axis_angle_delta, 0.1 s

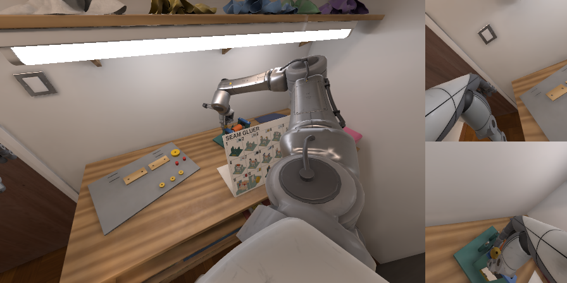R 587 -617 146, 0 0 -100, 31 -95 0, 16, tips 15 28 134, 16 74 135, 7 47 79, -11 44 71. L 634 150 361, 0 0 -100, -100 0 0, 104, tips 9 10 133, 25 -112 135, 6 -113 135, -11 -113 131. Base. Head -44 41. Camera 116 -61 653, 54 -53 -66, -70 -72 0

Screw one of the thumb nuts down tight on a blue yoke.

right position: -0.3 -0.3 0.0; rotation: 0.01 0.01 1.00 9.2; gripper: 1.6; thumb: 0.0 0.1 0.0; index: 0.0 0.0 0.0; middle: 0.0 0.0 0.1; ring: 0.0 0.0 0.0
left position: 0.0 0.0 0.0
base: 0.0 0.0 0.0
